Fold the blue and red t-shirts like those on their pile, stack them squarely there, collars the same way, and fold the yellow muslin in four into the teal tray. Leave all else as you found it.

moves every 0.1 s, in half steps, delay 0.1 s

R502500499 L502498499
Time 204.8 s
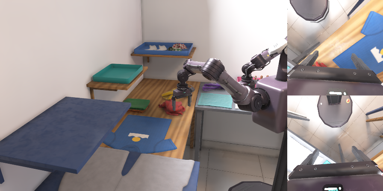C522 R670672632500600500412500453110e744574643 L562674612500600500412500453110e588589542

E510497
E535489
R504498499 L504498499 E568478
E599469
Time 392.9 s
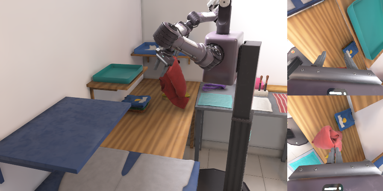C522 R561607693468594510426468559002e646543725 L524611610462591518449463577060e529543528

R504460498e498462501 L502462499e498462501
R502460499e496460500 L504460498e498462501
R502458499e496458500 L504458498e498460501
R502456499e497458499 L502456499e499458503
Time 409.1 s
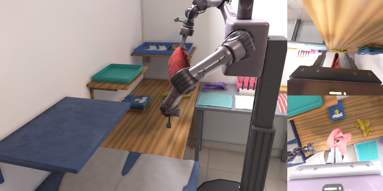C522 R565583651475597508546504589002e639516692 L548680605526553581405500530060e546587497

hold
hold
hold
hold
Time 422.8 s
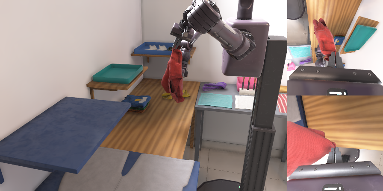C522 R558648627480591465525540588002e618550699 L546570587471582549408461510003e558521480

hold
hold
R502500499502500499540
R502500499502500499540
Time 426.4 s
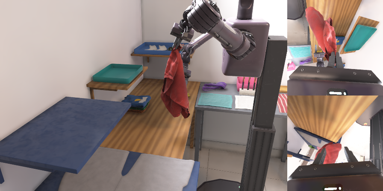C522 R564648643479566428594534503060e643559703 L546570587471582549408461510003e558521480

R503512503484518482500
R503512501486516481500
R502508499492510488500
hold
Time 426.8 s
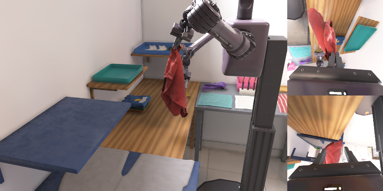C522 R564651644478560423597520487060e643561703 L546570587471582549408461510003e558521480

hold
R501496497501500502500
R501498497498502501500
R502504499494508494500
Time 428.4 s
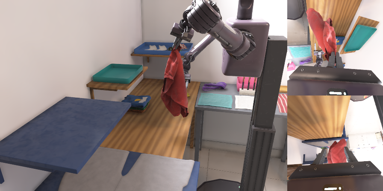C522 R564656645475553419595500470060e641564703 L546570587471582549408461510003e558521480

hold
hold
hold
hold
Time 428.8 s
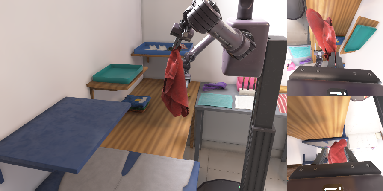C522 R564656645475553419595500470060e641564703 L546570587471582549408461510003e558521480

hold
hold
hold
hold
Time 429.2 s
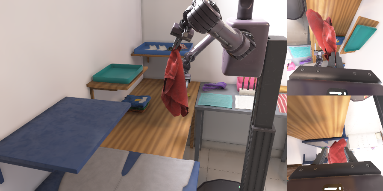C522 R564656645475553419595500470060e641564703 L546570587471582549408461510003e558521480

hold
hold
hold
hold
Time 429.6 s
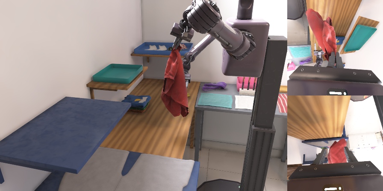C522 R564656645475553419595500470060e641564703 L546570587471582549408461510003e558521480

hold
hold
hold
hold
L501498497498504501500
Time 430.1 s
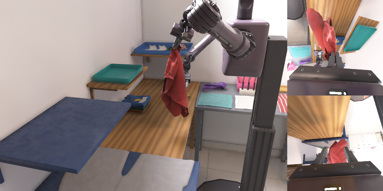C522 R564656645475553419595500470060e641564703 L546570587471582549408461510003e558521480

L501500497497508503500
L502502499495512506500
L502502499492516507500
L500502500490518509500e499488511
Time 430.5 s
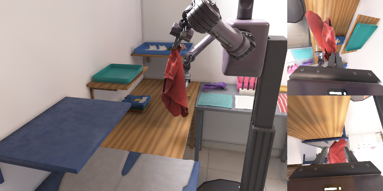C522 R564656644475553419595500470060e641564703 L545570588472583549410459518003e558521480

L501502502488522510500
L503502501488524510500
L502502499488522510500
L500504500488522510500
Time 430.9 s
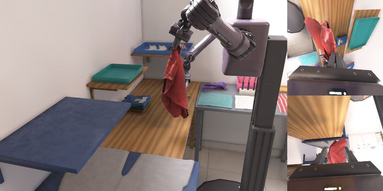C522 R564656645475553419595500470060e641564703 L545571589474585546418456536003e557519483

L500504500490524509500
L500502500490524509500
L500502500488522510500
L502504499488522510500
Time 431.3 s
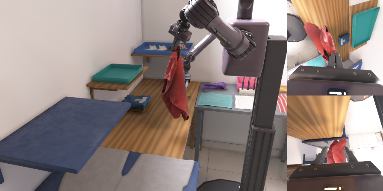C522 R564656644475553419595500470060e641564703 L545572589476587543429454553003e556517485

L503504501488524510500
L501502502488524510500e501486516
L500502500488522510500
L502502499488524508500
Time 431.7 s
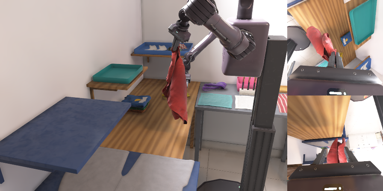C522 R564656645475553419595500470060e641564703 L544573590476589539443455569003e556515488

L503504501489524505500
L501504502489524505500
L501504502489524505500
L503504501489524504500
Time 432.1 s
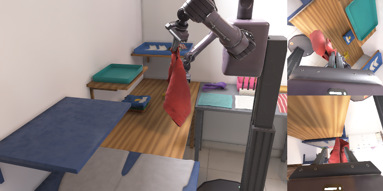C522 R564656645475553419595500470060e641564703 L544574591479591535459459582003e556513492

L503504501489524504500
L503504501489524504500
L502506499489524505500
L500504500487526506500
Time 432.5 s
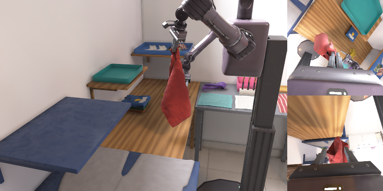C522 R564656645475553419595500470060e641564703 L544575592482594530476466591003e555511496

L500504500487526506500e505484524
L502502499489524504500
L502502499489524504500
L501502497489524505500
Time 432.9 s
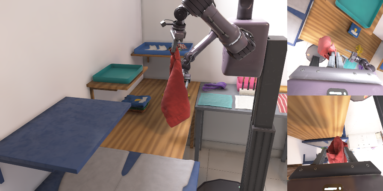C522 R564656645475553419595500470060e641564703 L544576593484596525496474597003e556508500

L501500497489524505500
L503500497489524505500
L503500497491526505500
L501498497493526504500
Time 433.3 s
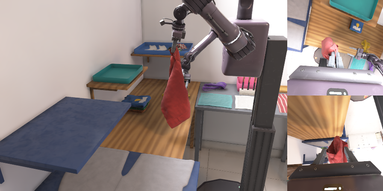C522 R564656645475553419595500470060e641564703 L544577593484597519515483597003e556506504

L501498497495526504500
L503500495495526504500
L503500495495528504500
L503498497495528504500
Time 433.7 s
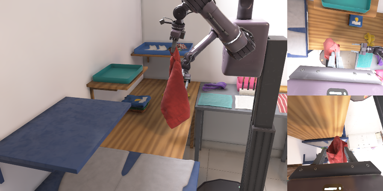C522 R564656645475553419595500470060e641564703 L544577593485597518534488593003e557505505

L501498497497524503500e506492505
L501498497499514503500
hold
L503498497500502500500
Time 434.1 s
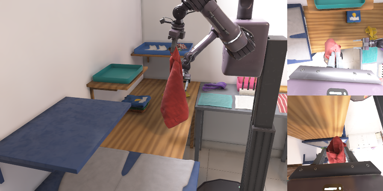C522 R564656645475553419595500470060e641564703 L544577593486597518548491587003e558504505

hold
hold
L501500497499512503500
L501500497495522504500
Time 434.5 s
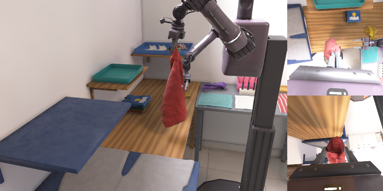C522 R564656645475553419595500470060e641564703 L544577593486597518549491587003e558504505

L503498497495526504500
L503498497495526506500
L503498495495528506500
L503498495495528504500
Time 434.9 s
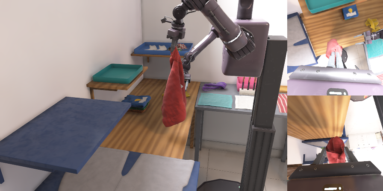C522 R564656645475553419595500470060e641564703 L544577593486598517565497576003e559503506

L501498496495526504500
L501500496495526504500
L501500497495526504500
L503498497495528504500
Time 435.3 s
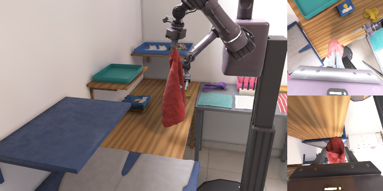C522 R564656645475553419595500470060e641564703 L544577593487598516580501561003e559502507

L503498497495528506500
L503498495495526506500e509490508
L503498495495526504500
L503498497495526504500
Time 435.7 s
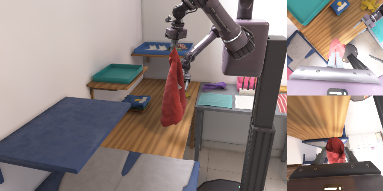C522 R564656645475553419595500470060e641564703 L544577593486598514590506543003e561501507

L501500497495524504500
L501500496497522503500
L501498496497516503500
L501498496499510503500
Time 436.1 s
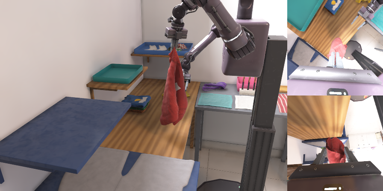C522 R564656645475553419595500470060e641564703 L544577593486598514596510526003e562500508

hold
L503498497500502500500
hold
hold
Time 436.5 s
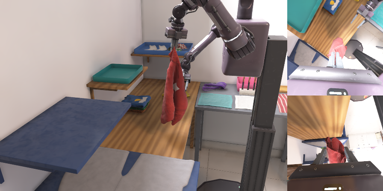C522 R564656644475553419595500470060e641564703 L544577593486598513597511523003e562499508

hold
hold
hold
hold
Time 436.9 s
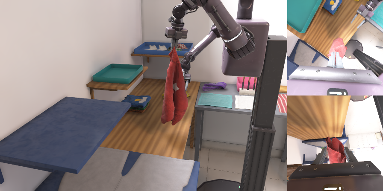C522 R564656645475553419595500470060e641564703 L544577593486598513597511523003e562499508

hold
hold
hold
hold
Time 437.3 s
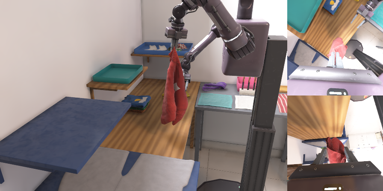C522 R564656645475553419595500470060e641564703 L544577593486598513597511523003e562499508

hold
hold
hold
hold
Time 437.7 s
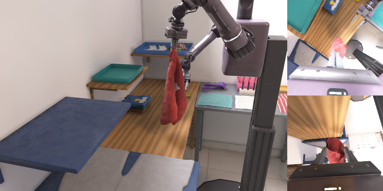C522 R564656645475553419595500470060e641564703 L544577593486598513597511523003e562499508

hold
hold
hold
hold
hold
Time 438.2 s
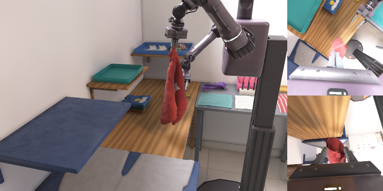C522 R564656645475553419595500470060e641564703 L544577593486598513597511523003e562499508

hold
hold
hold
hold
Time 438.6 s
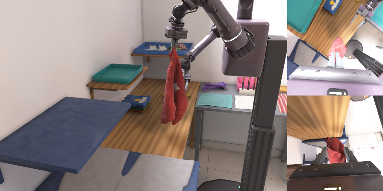C522 R564656645475553419595500470060e641564703 L544577593486598513597511523003e562499508

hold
R505498511 L504500511
R510498526 L503500530
R516500543 L506502553501500497500
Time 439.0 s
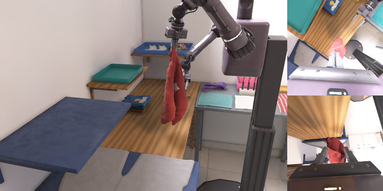C522 R565656646475553419595500470060e641564703 L544577595486598513597510523003e562499509

R520500557 L508504567503500497500
R523498562 L507508571503502497500
R523498560 L506512567503502497500e497506564
R519498553 L504516553504500499500
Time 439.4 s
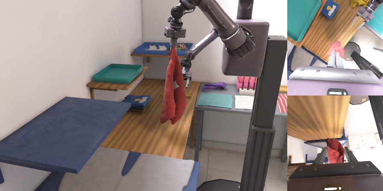C522 R569656659474553419595500470060e645563703 L545579610489598515597508523003e560500522

R515498541502500499500 L504520539504500499500
R513498527504500499500 L502524520503502497500
R508498518508500498500 L501532504
R506498513513500496500 L500548492500500500500
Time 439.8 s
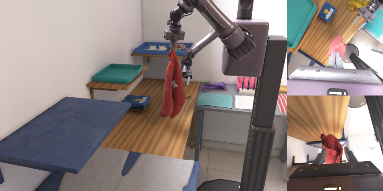C522 R572656668475554420595500470060e646562703 L546584618491598516597506522003e559502531

R505498509517500495500 L500564485496500501500
R504498505518498497500 L499566484496500501500
R503500501516496499500 L498560480496500501500
R502502499515494502500 L494556475496500501500
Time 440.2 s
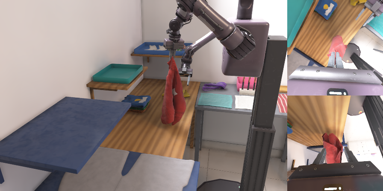C522 R572656670477564427596501471060e648561703 L545598616490599514597506523003e555507533

R499502498515490502500 L492552469496500501500
R497502499516490503500 L492550463496500501500e489514497
R497502497514490504500 L489548459496500499500
R496504495514490504500 L488546455
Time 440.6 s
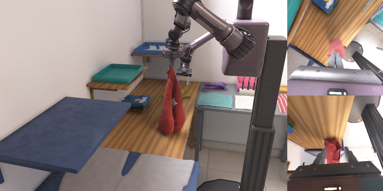C522 R572657671480572433597506478060e648560703 L543610609490599511597508523003e551511532

R494506495514490504500 L489546451496502501500
R492506496516490505500 L488546447
R492504496516492503500 L486544450496500499500
R492504496514492504500 L486544448496500499500
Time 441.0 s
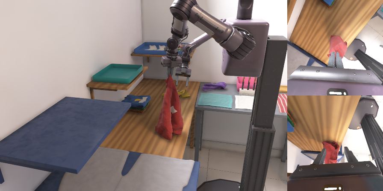C522 R570658671482578440598511486060e646560703 L540620599490599508597508522003e548514528

R492506496514490504500 L485544446496500499500
R492506496514490504500 L486544448496500499500
R492504494514490504500 L489542451496500501500
R496502495509494503500 L494524468
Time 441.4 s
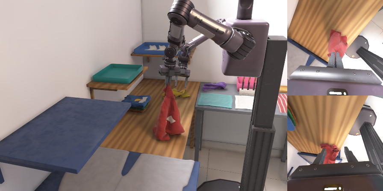C522 R568660670484584447599515494060e644559703 L536630589490599505597508522003e545519523

L498506488e501500502
hold
hold
hold
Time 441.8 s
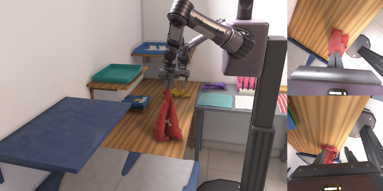C522 R568660670484585449599516497060e643559703 L535632586490599504597509522003e544520522

hold
R499498496
R498498494
R501498496
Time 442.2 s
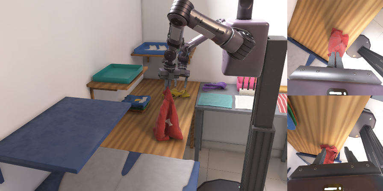C522 R567660670484585449599516497060e643559703 L535632586490599504597509522003e544520522

hold
hold
R499500496506496500480 L498518480
R494502495511490503500 L489540459497500499500e484530482
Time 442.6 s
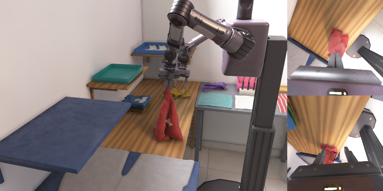C522 R568660670484585450599516497060e643559703 L535633586490599504597509522003e544520522

R491504490513486502500 L487548452e475552466
R493504490513486502500 L486546450e476560455
R495504489511486503500 L487546452e482556457
R495504489511484503500 L487546452e487558458
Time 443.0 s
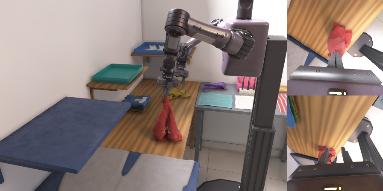C522 R565662668487589457598518508040e639559703 L532643576491600503597508522003e540529514

R493502490511484503500 L490544453e490564449
R492502488513486502500 L490544453e495566445
R491502486513486502500 L486544450e502562445
R491502484511484503500 L486544450e506558452
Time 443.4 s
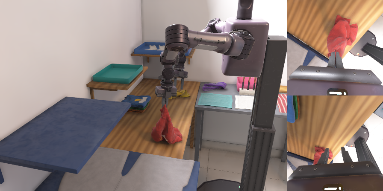C522 R563663666491593465596518523040e633558703 L529654565491599503597509522003e539546500

R491504484511484501500 L487544452e508546460
R491504486511486501500 L488544455e509540468
R491502486513486502500 L488546455e511540467
R493504485513484502500 L489546457
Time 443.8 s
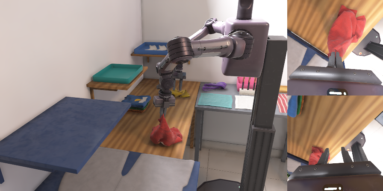C522 R561664663493595471593517534040e628558702 L526664556491600503597509522003e540553493

R493504485511484503500 L489546459
R493504485511486503500 L490548461
R493504485511486503500e465492490 L491550463e510534484
R494506487511484503500 L491550465e512540484
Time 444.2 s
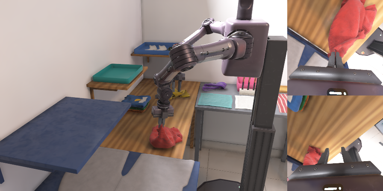C522 R559665660494598479588515546040e622558701 L523674547490599503597509522003e543559487

R496506487513482500500 L492552469e506532494
R500508485513480500500 L494554473
R498508488511480501500 L495550478
R500508492508482500500 L497544482
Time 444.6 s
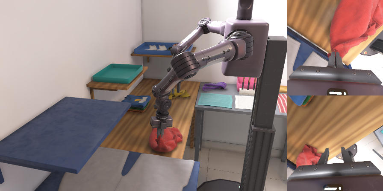C522 R558667658496599487580511559040e615556698 L521686541491600503597509522003e544566485

R502506493506486500500 L498534488e505530503
R503504495506490500500 L501522491e508526498
L503510495
R502500499
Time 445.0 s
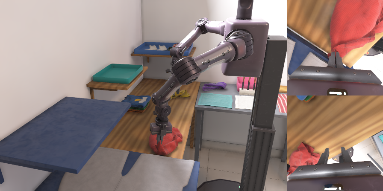C522 R558668656497600492574507567040e611556696 L520693539490599503597509522003e546571485

hold
hold
hold
hold
hold
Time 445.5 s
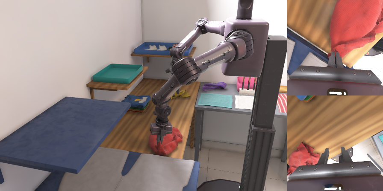C522 R558668657497600492574507567040e611556696 L521693539490599503597509522003e546572485

R503498501 L503498501
hold
hold
hold
L502512499
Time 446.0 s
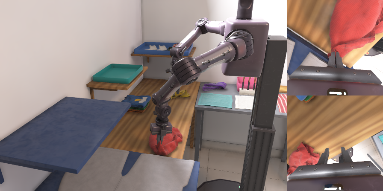C522 R558668657497600492574507567040e611556696 L521693539490599503597509522003e546572485

L500526500
L499532498501502502500
L502528499
L502516499
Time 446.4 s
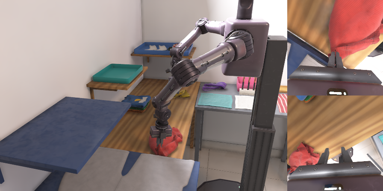C522 R558668657497600492574507567040e611556696 L520699539490599503597509521003e545574487

L502504499
hold
hold
L502498499500500500528
